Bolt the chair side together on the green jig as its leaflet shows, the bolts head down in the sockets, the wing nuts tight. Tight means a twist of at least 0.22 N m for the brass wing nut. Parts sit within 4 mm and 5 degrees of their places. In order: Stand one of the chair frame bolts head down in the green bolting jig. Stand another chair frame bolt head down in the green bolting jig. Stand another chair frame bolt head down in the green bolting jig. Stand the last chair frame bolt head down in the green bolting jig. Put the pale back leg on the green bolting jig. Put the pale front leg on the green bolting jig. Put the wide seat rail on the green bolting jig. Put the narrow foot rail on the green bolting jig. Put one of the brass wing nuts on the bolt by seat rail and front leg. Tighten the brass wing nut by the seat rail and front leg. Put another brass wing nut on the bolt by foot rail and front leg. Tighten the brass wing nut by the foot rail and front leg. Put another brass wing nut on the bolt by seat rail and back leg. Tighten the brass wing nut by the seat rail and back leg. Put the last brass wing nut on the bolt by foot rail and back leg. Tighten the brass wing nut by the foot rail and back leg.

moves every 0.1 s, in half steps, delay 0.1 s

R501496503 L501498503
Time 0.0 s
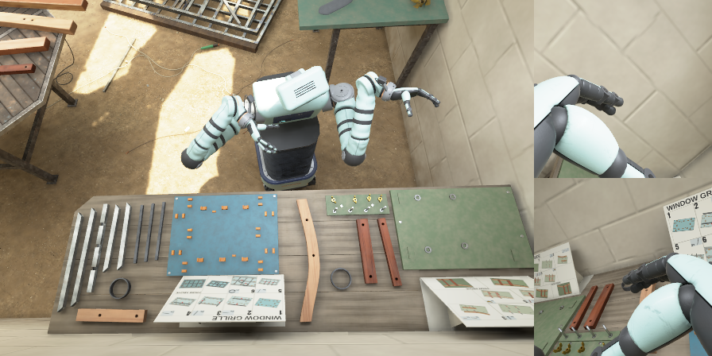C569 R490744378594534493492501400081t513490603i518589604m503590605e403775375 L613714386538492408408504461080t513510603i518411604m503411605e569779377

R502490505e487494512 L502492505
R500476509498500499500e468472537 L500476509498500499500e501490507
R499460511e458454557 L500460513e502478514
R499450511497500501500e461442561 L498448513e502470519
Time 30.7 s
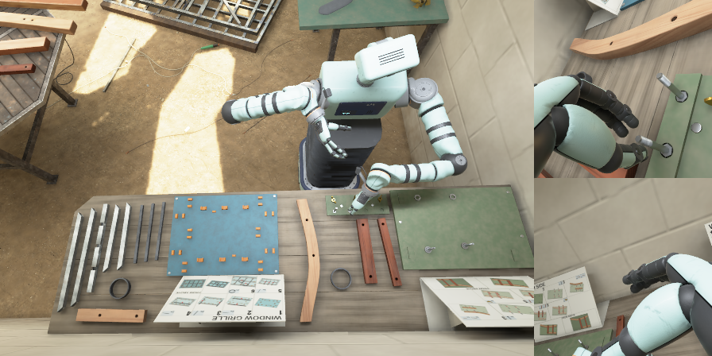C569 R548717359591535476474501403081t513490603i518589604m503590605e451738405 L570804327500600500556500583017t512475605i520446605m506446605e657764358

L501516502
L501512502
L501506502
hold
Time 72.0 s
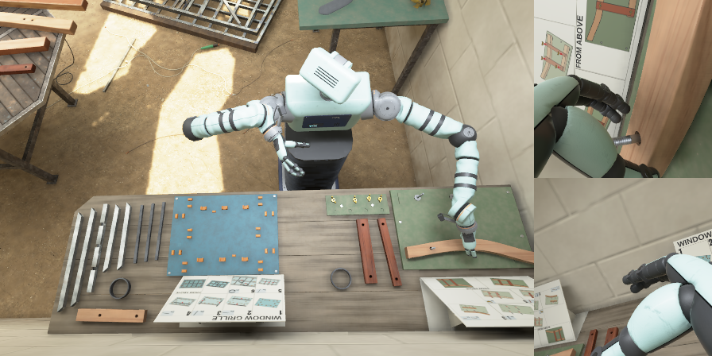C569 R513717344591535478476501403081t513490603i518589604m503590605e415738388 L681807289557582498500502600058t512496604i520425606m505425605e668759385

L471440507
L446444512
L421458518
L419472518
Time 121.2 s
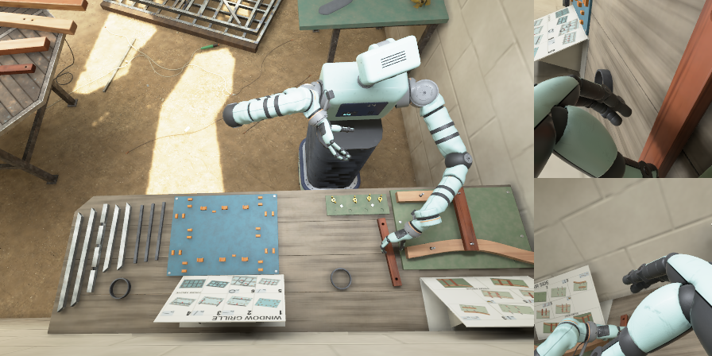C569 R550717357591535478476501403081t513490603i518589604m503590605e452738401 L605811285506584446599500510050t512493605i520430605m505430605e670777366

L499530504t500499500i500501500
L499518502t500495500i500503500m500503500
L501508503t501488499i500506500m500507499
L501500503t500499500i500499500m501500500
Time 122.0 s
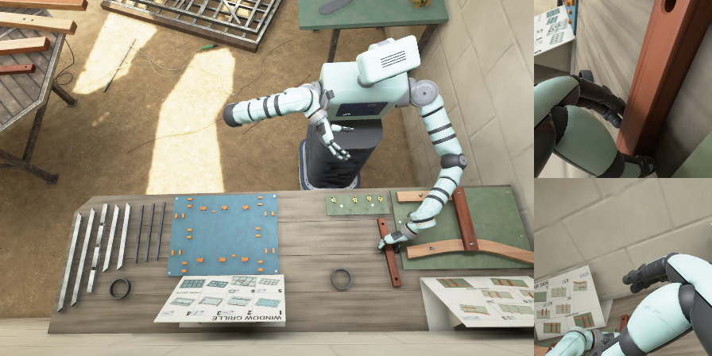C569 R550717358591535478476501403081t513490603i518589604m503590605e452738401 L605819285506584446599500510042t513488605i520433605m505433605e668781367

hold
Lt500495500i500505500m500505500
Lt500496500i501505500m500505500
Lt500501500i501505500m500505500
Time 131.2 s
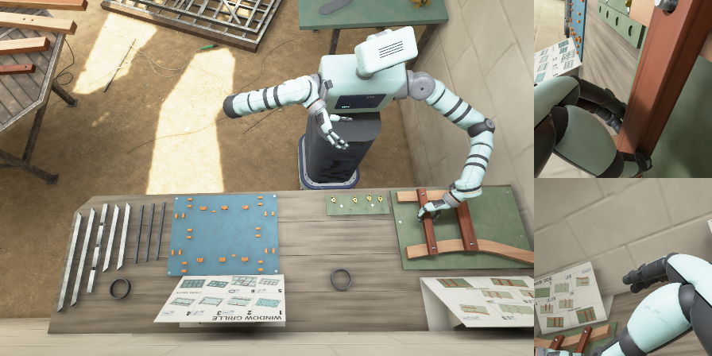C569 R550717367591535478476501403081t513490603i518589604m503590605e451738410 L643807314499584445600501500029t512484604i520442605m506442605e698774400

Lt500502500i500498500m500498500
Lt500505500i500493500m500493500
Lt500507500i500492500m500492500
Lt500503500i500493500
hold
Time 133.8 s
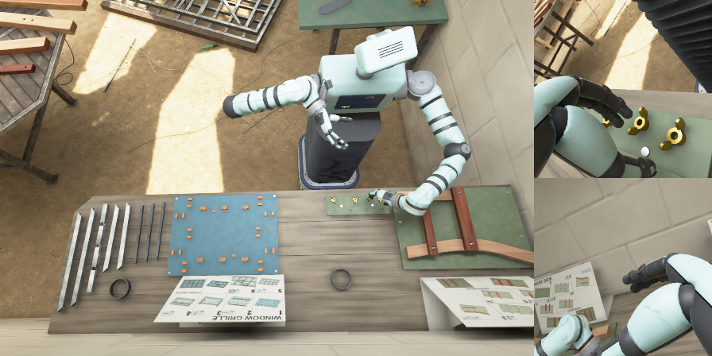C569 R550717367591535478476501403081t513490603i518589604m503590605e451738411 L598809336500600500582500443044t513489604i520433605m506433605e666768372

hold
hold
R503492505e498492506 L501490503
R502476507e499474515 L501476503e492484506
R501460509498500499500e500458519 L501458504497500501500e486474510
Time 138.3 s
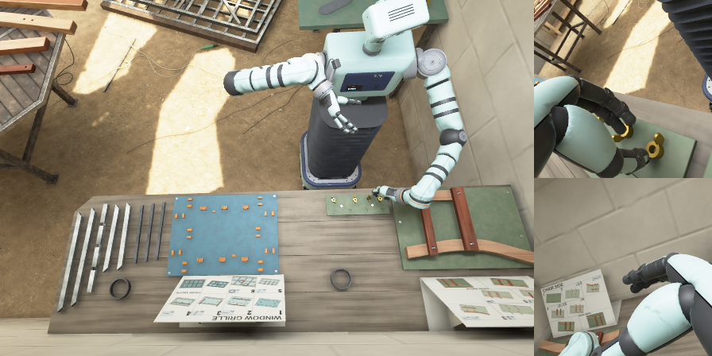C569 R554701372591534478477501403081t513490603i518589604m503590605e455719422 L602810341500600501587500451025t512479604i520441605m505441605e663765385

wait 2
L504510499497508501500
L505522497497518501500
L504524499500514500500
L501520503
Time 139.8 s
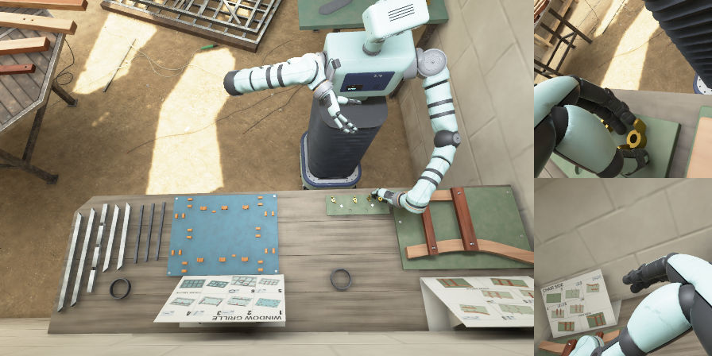C569 R554701372591534478477501403081t513490603i518589604m503590605e455719422 L603818340500600500583500444023t512478604i520443605m505443605e659768385

Lt500497500i500504500m500505500
Lt500497500i500504500m500505500
Lt500497500i500504500m500505500
Lt500497500i500504500m500505500
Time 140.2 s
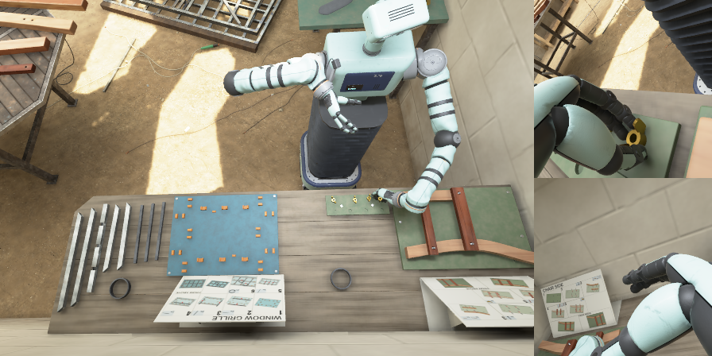C569 R554701372591534478477501403081t513490603i518589604m503590605e455719422 L603818340500600500583500444013t513475604i520448605m505449605e659768385

Lt500496500i500504500m500505500
Lt500501500m500503500
Lt501497499i500501499m500501499
Lt501493498i499502499m500502498
Li499501499
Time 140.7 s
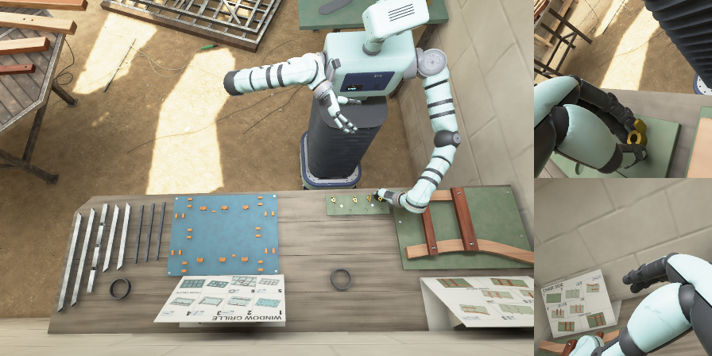C569 R554701372591534478477501403081t513490603i518589604m503590605e455719422 L603818340500600500583500444010t513475605i520451605m505453606e659768385

Lt500492498i499503499m500503499
hold
hold
L503488503
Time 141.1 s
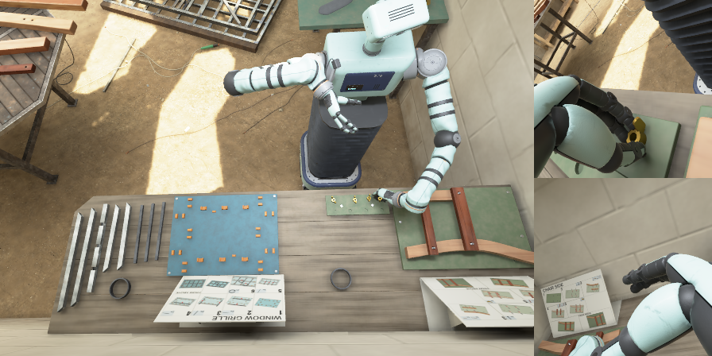C569 R554701372591534478477501403081t513490603i518589604m503590605e455719422 L603818340500600500583500444009t513473604i520450605m506453605e659768385

L503476503
L508452503
L516434501500494500500
L535442501500460500500
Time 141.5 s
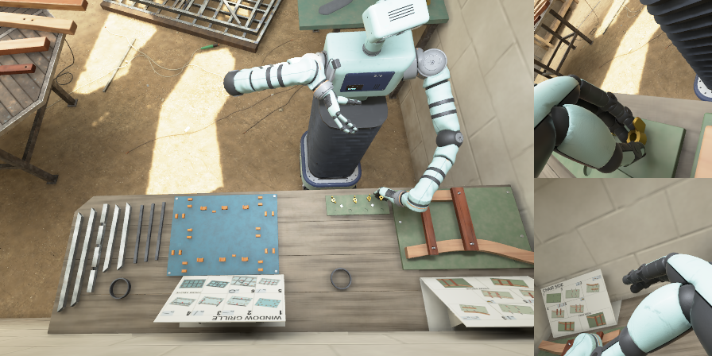C569 R554701372591534478477501403081t513490603i518589604m503590605e455719422 L603812340500600500583500444009t513473604i520450605m506453605e661766385

L556458502500426500500
L573466501500410500500
L580472501501406503500
L580476501501408503500
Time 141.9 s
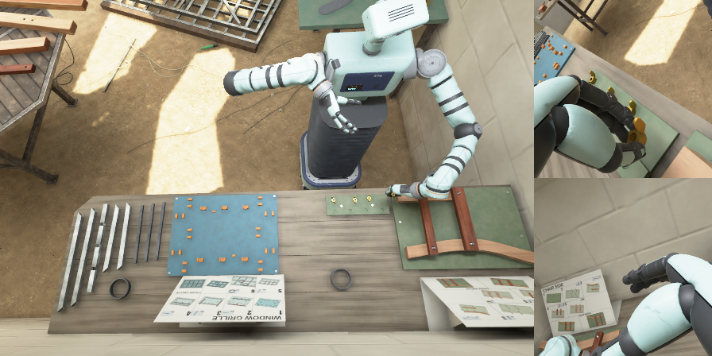C569 R554701372591534478477501403081t513490603i518589604m503590605e455719423 L614802340501600499599499488009t513472604i520450605m506453605e680763393

L578478501499408502500
L575480502500408500500
L575484502500408500500
L576486500500408500500
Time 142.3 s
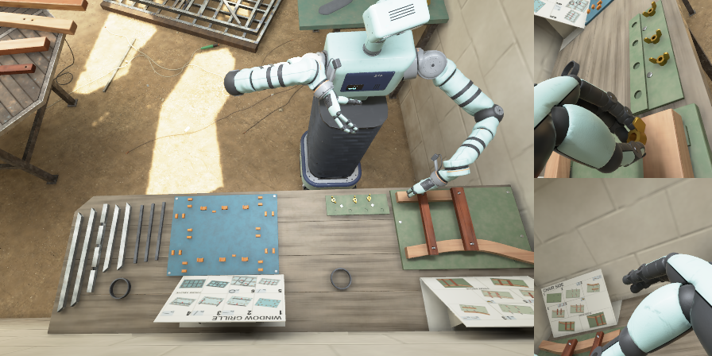C569 R554701372591534478477501403081t513490603i518589604m503590605e455719422 L632798341501600500583500556009t513472604i520450605m506453605e699757408

L578486501500406500500
L578486501500406500500
L578488501500408500500
L576490500500406500500
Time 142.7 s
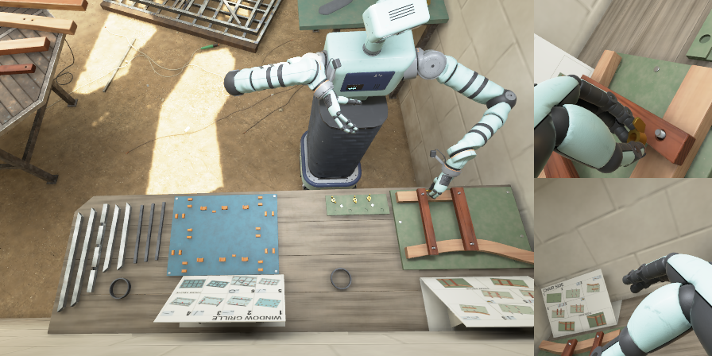C569 R554701372591534478477501403081t513490603i518589604m503590605e455719422 L649795341500600500525500597009t513472604i520450605m506453605e707749417

L576494500500406500500
L578498501501406498500
L578500501501408498500
L568500499501418496500
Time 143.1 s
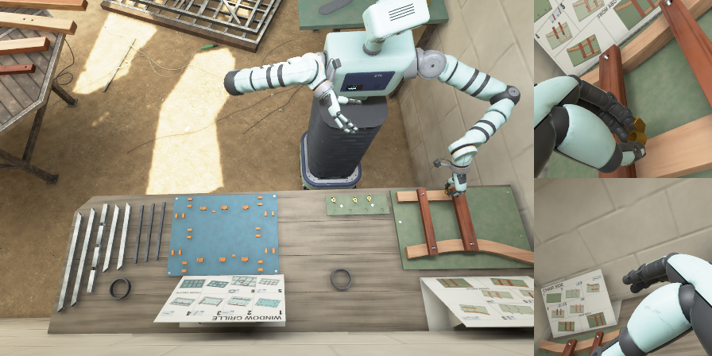C569 R554701372591534478477501403081t513490603i518589604m503590605e455719422 L667795341499600500456499590009t512472604i520450605m506453605e708746417

L557500500501430496500
L540500501501448498500
L525500502501468498500
L511498504503484499500
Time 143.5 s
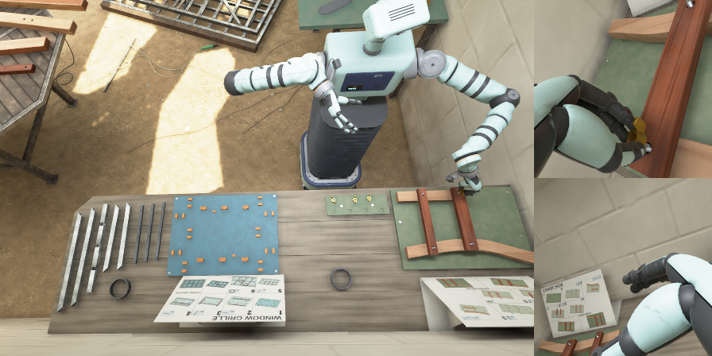C569 R554701372591535478476501403081t513490603i518589604m503590605e455719422 L679795341499600499416500555009t512472604i520450605m506453605e706745414

hold
L499498502
hold
L499500502
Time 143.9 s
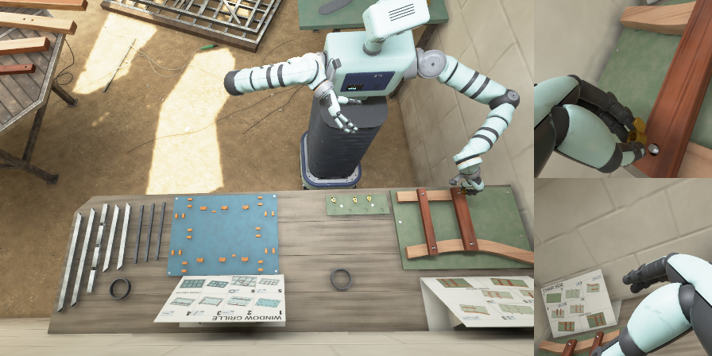C569 R554701372591535478477501403081t513490603i518589604m503590605e455719422 L681795341500600500413500549009t512472604i520450605m506453605e705745413

L499508504499492497500
L500518506499484496500
L501518504499486496500
L499512504499492496500t501494499m499504498
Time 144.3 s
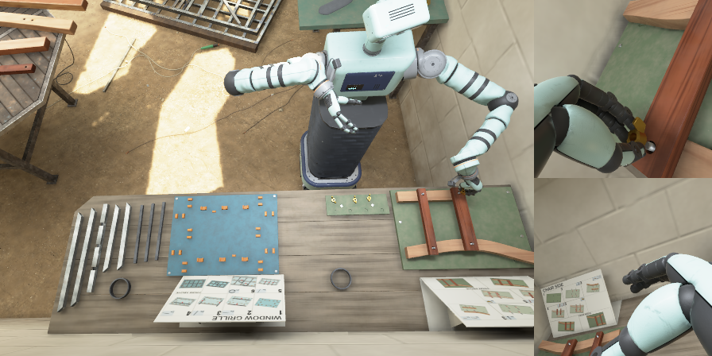C569 R554701372591535478476501403081t513490603i518589604m503590605e455719422 L681798341501600500410501543009t512472604i520450605m506453605e704747411

L499508504501496498500
L501504503500498500500
L501502503
L499502502
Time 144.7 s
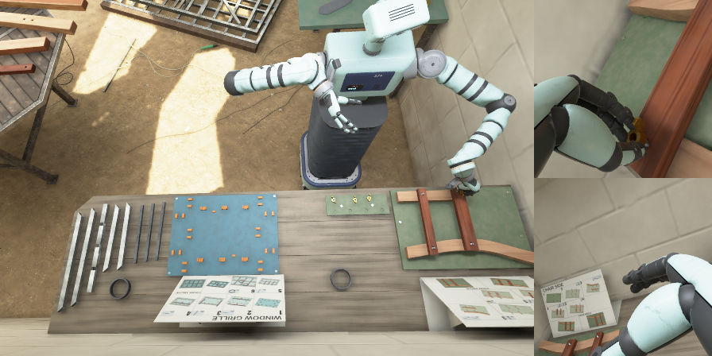C569 R554701372591535478477501403081t513490603i518589604m503590605e455719422 L681801342503600500408503540008t513473605i520450605m505453605e703748410

L499502502
hold
hold
hold
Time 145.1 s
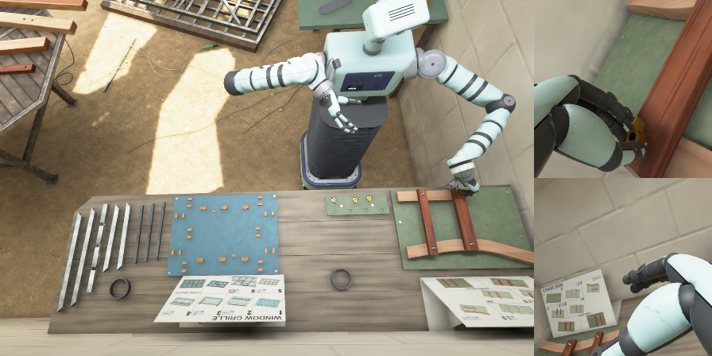C569 R554701372591535478477501403081t513490603i518589604m503590605e455719422 L681801342503600500408503539008t513473605i520450605m505453605e703748410

L501498503500548500500
L501500503500596500500
L503498503500614500500t499493498m500502499
L503498503499616502500
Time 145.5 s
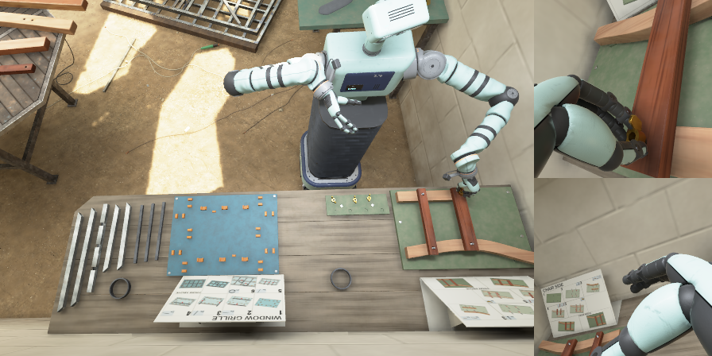C569 R554701372591534478477501403081t513490603i518589604m503590605e455719422 L681802342503600500435502576008t514473605i520450605m505454604e708748418

L502500501499610502500
L502500501499604502500t497494498i500504499
L502498501499600502500
L503498499499594502500
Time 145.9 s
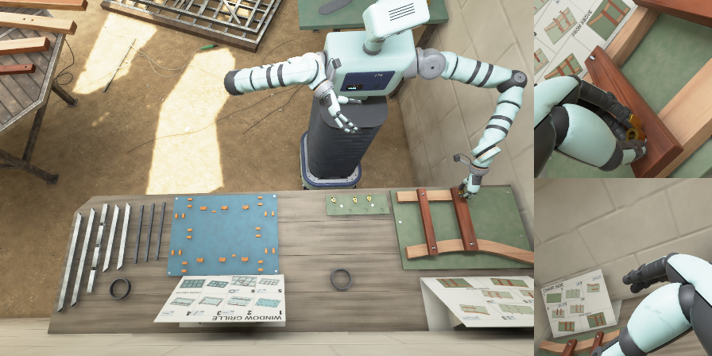C569 R554701373591534478477501403081t513490603i518589604m503590605e455719422 L681802342502600499512501599008t514472604i520449605m505454604e713741430

L503498499499594502500e494540487
L503498499499604504500
L500498500499612504500
L498498499499616502500
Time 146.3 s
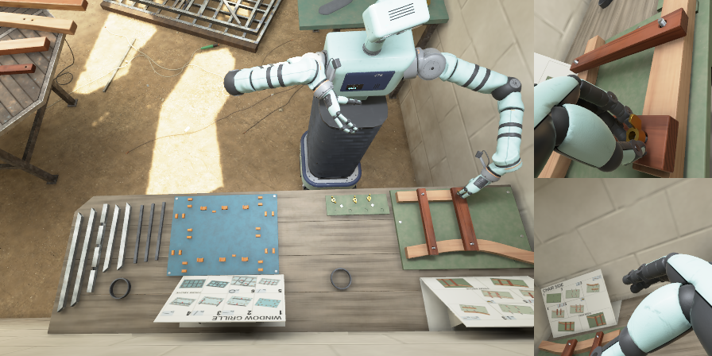C569 R554701373591534478476501403081t513490603i518589604m503590605e455719422 L682802341499600498577502564008t514472604i520449605m505454604e712747428

L496498499499616502500
L496498501500616500500
L496496501500602500500t497494498m501501500
L497496501501558498500
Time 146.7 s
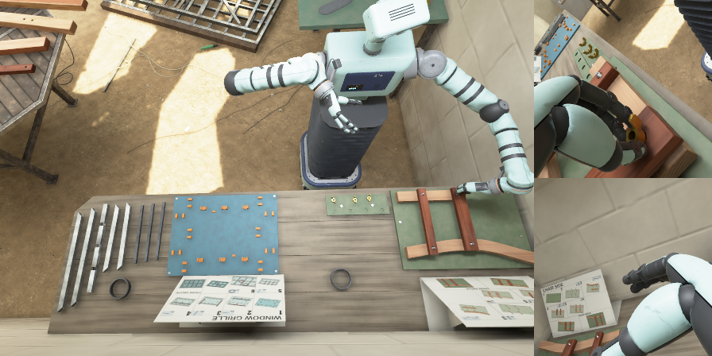C569 R554701372591535478476501403081t513490603i518589604m503590605e455719422 L681802341496600499598503483008t513472604i520449605m505454605e701754409

L499496504501518498500
L501496504
Lt500496499
Lt501497499i499504499m500501500
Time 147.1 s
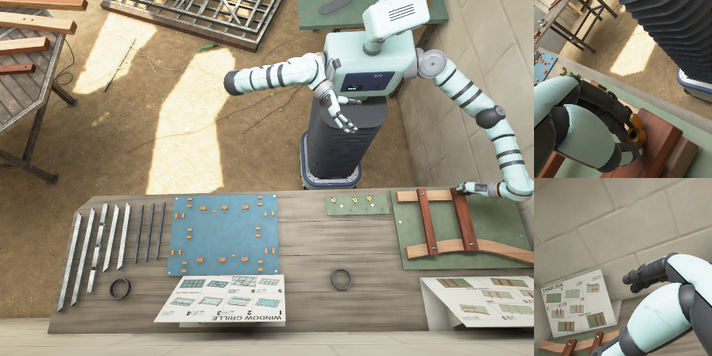C569 R554701373591535478476501403081t513490603i518589604m503590605e455719423 L681801341496600500594503467007t511471604i521449605m506453605e695754402

L499496502499508496500t501498500i499502500
L497494503496526488500t500499500i500501500m500501500
L494492504494542481500t499500500i500499500m500499500
L492490504491548482500t499501500m500498500
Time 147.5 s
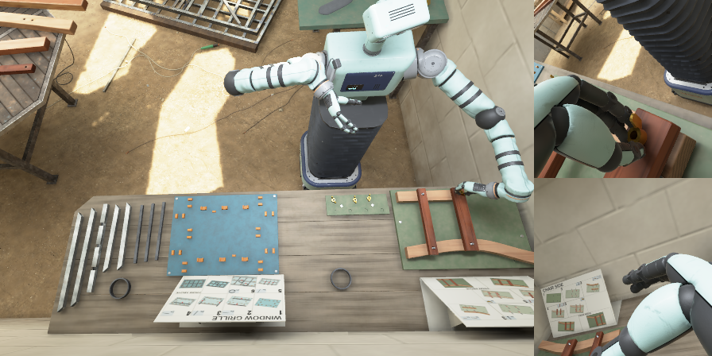C569 R554701372591535478476501403081t513490603i518589604m503590605e455719423 L681801341503600498589497455009t512472604i521448606m506454605e694753401

L495488503492530487500t499502500i500498500m500497500
L497480501496468492500t499502500i500498500m500497500
L500472500501412498500t499504499i500497499m500496500
L504470501499390502500t500502499i500498499m500495500
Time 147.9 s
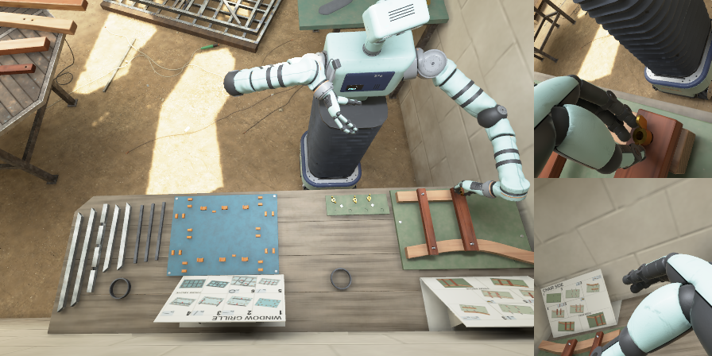C569 R554701372591534478477501403081t513490603i518589604m503590605e455719422 L680798340512599495590487459014t511475605i521445606m506450605e695751401

L506474502499386502500t501501500m500495500
L504484501499386502500t501500500m500496500
L504494499497386501500i499500500e544470565
L504496501497386501500t501501500
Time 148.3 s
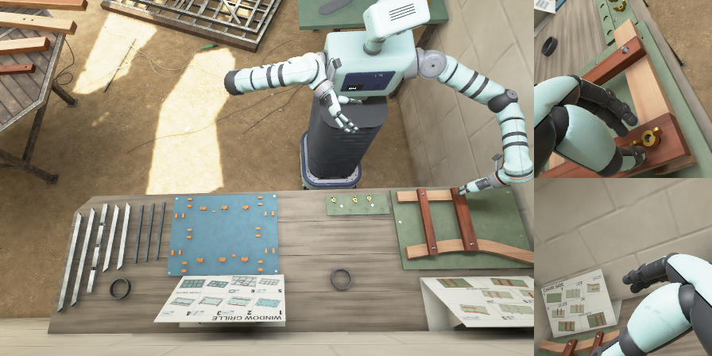C569 R554701373591535478477501403081t513490603i518589604m503590605e455719423 L681794340512599506590486542019t512476604i521444605m506445605e706748415

L503496503497386501500
L503498503497386501500
L501496504497386503500
L501496504497388501500
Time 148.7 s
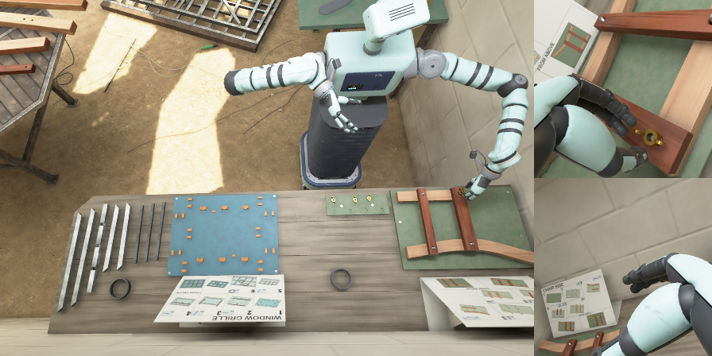C569 R554701373591535478477501403081t513490603i518589604m503590605e455719422 L682795341504599513526486596020t512477604i520444605m506444605e712739425

L501496504498388499500
L501496504498388499500
L500496506498386499500
L498498506500386500500
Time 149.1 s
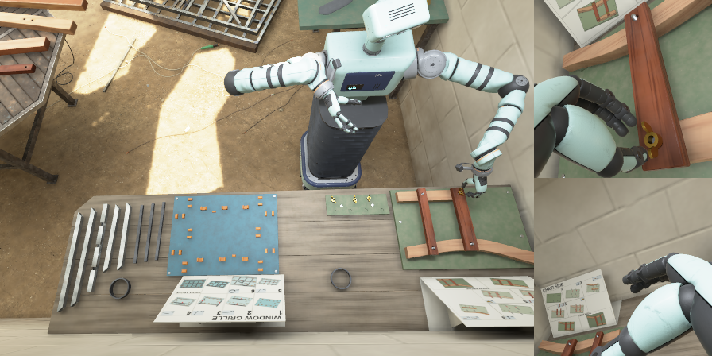C569 R554701372591535478476501403081t513490603i518589604m503590605e455719422 L682794342492599510445487582020t512477604i520444605m506444605e711737422

L498504506501402498500
L499522504501446498500
L499534502501498498500
L499524502501554498500
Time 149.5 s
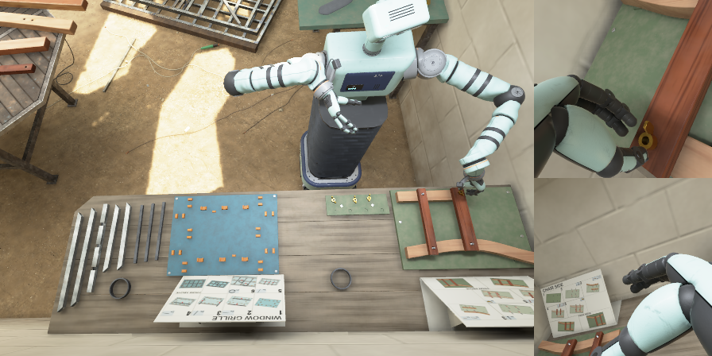C569 R554701372591534478476501403081t513490603i518589604m503590605e455719422 L682798342488599505410487541020t512477604i520444605m506444605e705739413

L500506500500596500500
L502496501500612500500
L501496498500614500500
L499496497499614502500t499501500i500499500
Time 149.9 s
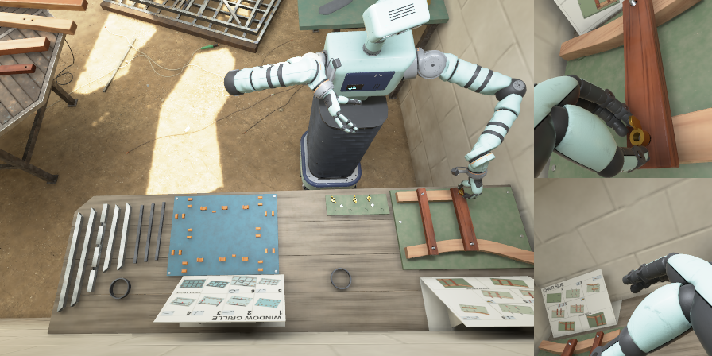C569 R554701373591535478477501403081t513490603i518589604m503590605e455719423 L682800342495599512458487590021t514478604i520443605m506444605e710740421

L499496497499614502500t499496500i500502500m500502500
L499496497499614502500t500492498i500504499m499504498
L499496497499612502500t500488497i500506498m499506498
L496496499499612502500t499492498i500505499m500503499
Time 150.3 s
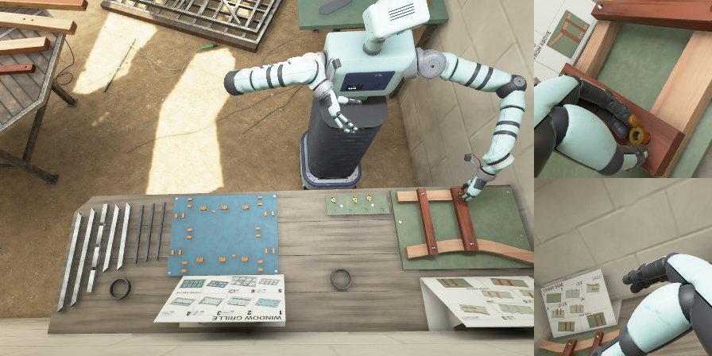C569 R554701372591534478477501403081t513490603i518589604m503590605e455719422 L682800341506599512541486590017t514475604i520444605m505447604e712741425

L494496500499614502500t499497499
L494494500499614502500t498501500i500501500
L493494502499614502500t499502501m500499501
L492496504500614500500t499502501
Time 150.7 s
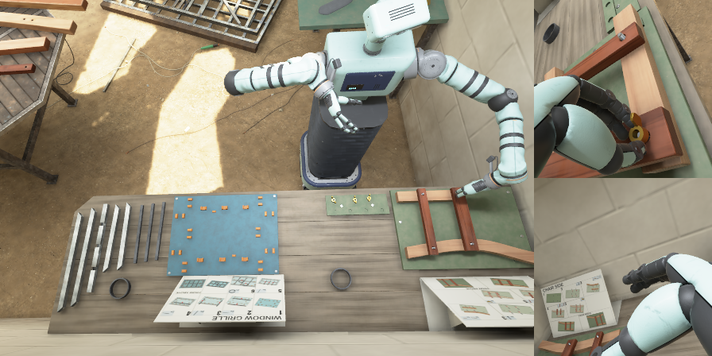C569 R554701372591535478476501403081t513490603i518589604m503590605e455719422 L681800340512599503595487528012t514473603i520446605m506449604e707749417

L494496504502614501500m500498501
L496494505502614501500t499501500i500500501
L496494505500600500500t499501500
L497494503500558500500
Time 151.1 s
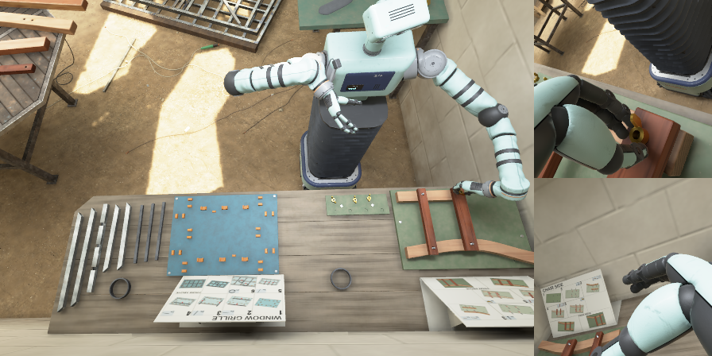C569 R554701372591535478476501403081t513490603i518589604m503590605e455719422 L681800341510599493584488448016t514475604i520445605m505447605e696751402

hold
Lt499501500i500500499
hold
hold
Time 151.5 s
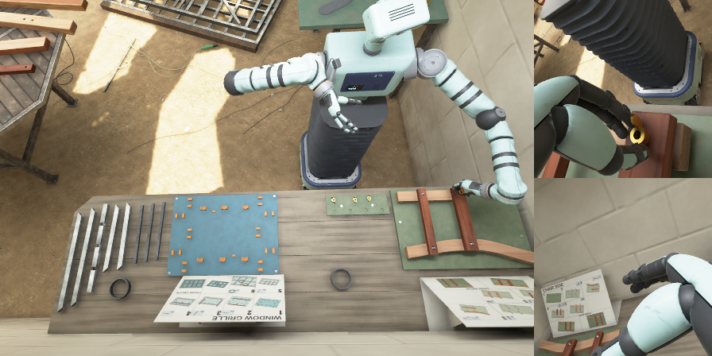C569 R554701373591535478477501403081t513490603i518589604m503590605e455719423 L680800341509599492575488435017t514476604i519445605m505447605e692751398

hold
L499496504m500499500
hold
L499498504
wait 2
L499486502501452498500
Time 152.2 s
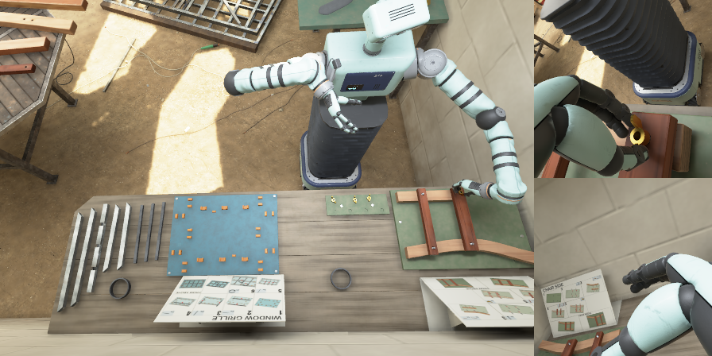C569 R554701372591535478477501403081t513490603i518589604m503590605e455719423 L680800341509599492575488435018t513477604i519445605m505446605e693751399

L500476500501404498500
L504470499498390499500t499500500m500498500
L506472500497388501500e555478563
L504482501497386501500
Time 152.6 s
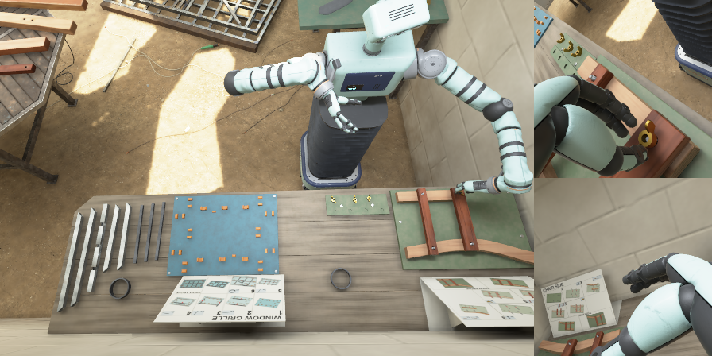C569 R554701372591535478477501403081t513490603i518589604m503590605e455719423 L681796340513599500599487496019t513476604i520445605m505445605e700749407

L504490501497386501500
L504494501497388501500
L504496501499388502500
L503498503497386501500
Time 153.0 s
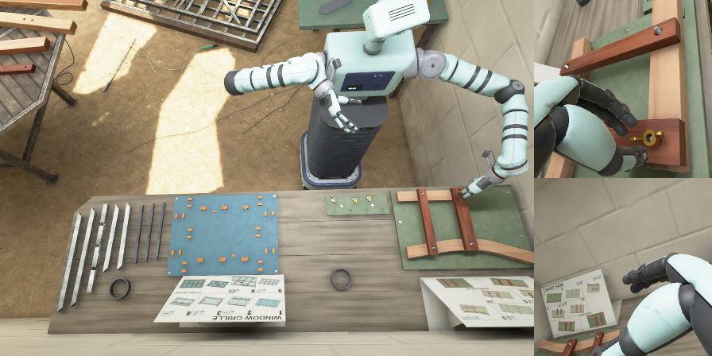C569 R554701372591535478477501403081t513490603i518589604m503590605e455719422 L682795341510599510567486573019t512477604i520445605m505444605e710742421

L503498505497386501500
L500496506497388501500
L498494506498388499500
L499494504498388499500
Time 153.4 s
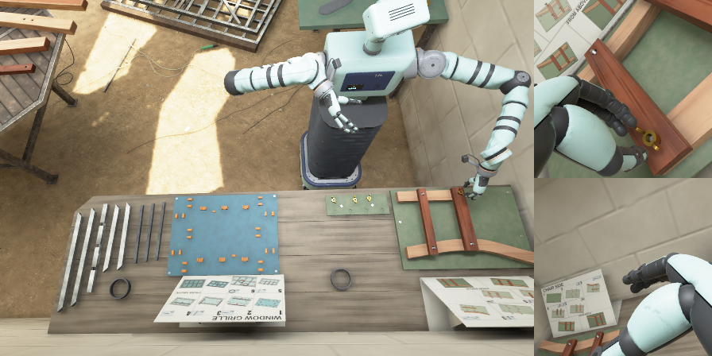C569 R554701373591535478477501403081t513490603i518589604m503590605e455719422 L682795342498599514488486598019t512477604i520445605m505444605e712736426

L499496504498388499500
L501496504499386497500
L498498506501394496500
L499518504501436496500
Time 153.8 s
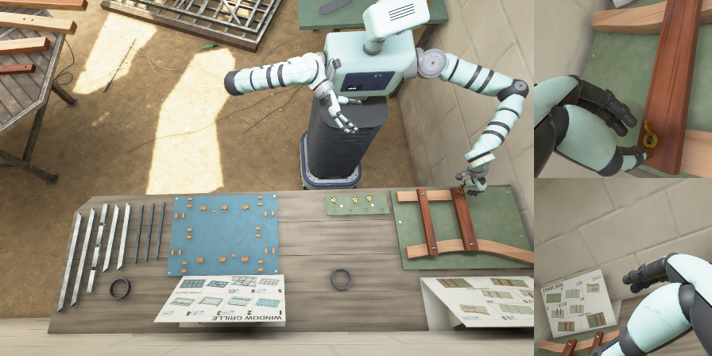C569 R554701372591535478476501403081t513490603i518589604m503590605e455719422 L682795342488599507418487555019t512477604i520445605m505444605e708737417

L499536502501488498500
L499526502500544500500
L502506501500590500500
L500498500500610500500
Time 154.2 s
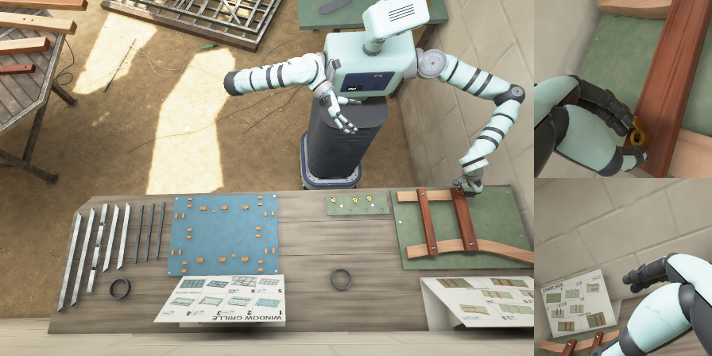C569 R554701372591534478477501403081t513490603i518589604m503590605e455719422 L681801342489599508421487560019t512477604i520445605m505444605e706740414

L500496500500614500500
L499496497499614502500
L499496497497614501500t499500500
L499496497497614501500i501500501
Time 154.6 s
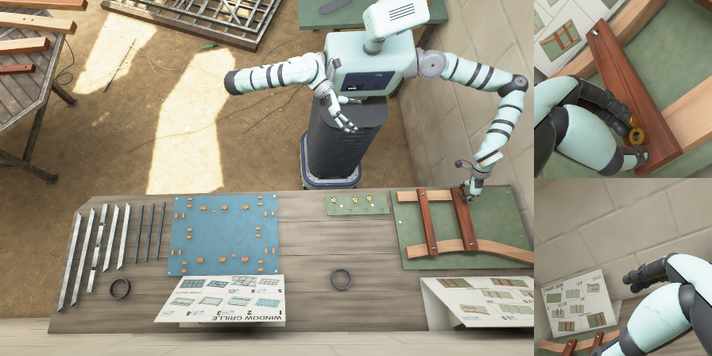C569 R554701373591535478477501403081t513490603i518589604m503590605e455719422 L682801341499599514494486599020t513477604i520444605m505444605e711739424

L498496499499614502500
L496494499499614502500
L494494498499614502500i500501500
L494496500499614502500
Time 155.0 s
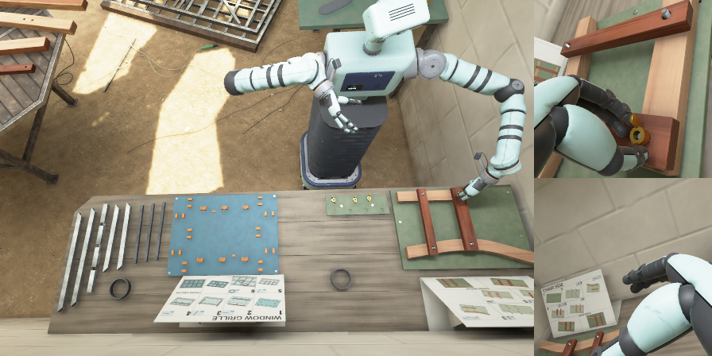C569 R554701372591535478476501403081t513490603i518589604m503590605e455719422 L682800341510599509572486568021t513477605i520443606m505444605e711743423

L493496502499614502500t498499500i500502499
L494496504500612500500
L494496504500612500500i500502499e446504429
L496494507501614498500
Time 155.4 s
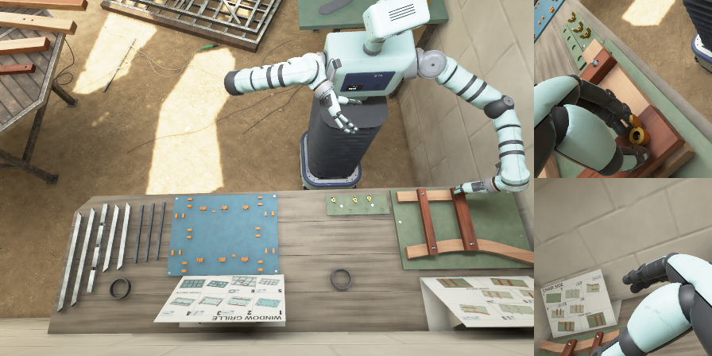C569 R554701372591535478476501403081t513490603i518589604m503590605e455719422 L681801341512599498599488490020t512477605i520444605m505444605e703750410

L496494505501606498500
L497494503501566498500i500502500
hold
L501496504501504498500
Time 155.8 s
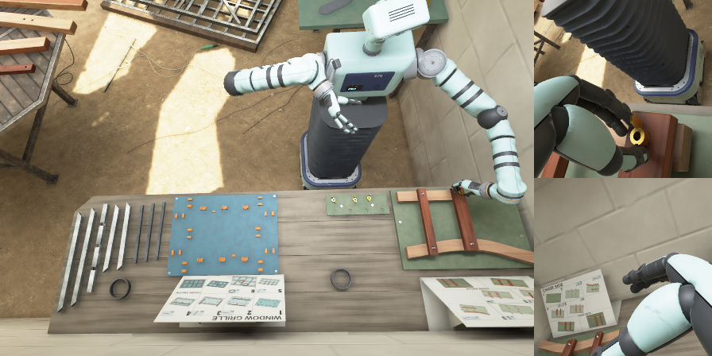C569 R554701372591534478477501403081t513490603i518589604m503590605e455719422 L680800341509599492575488435020t512477605i520444605m505444605e693749399

hold
L499496502
L499494502500492500500
L500486500500452500500t500499499
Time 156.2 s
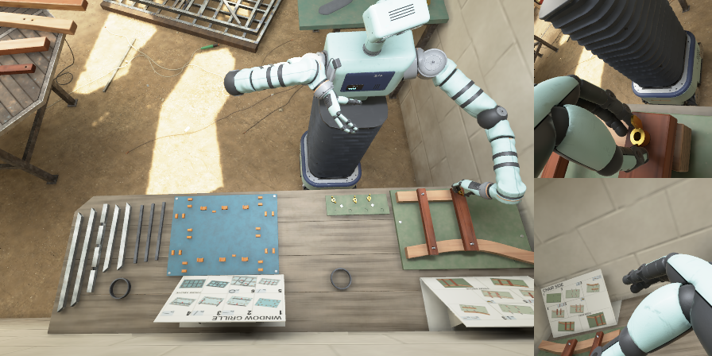C569 R554701372591535478476501403081t513490603i518589604m503590605e455719422 L680800341509599492575488435020t512477605i520445606m505444605e693749399

L502476501500410500500
L504472501500392500500i500499500
L504472499500388500500t501500500
L504480499497386501500
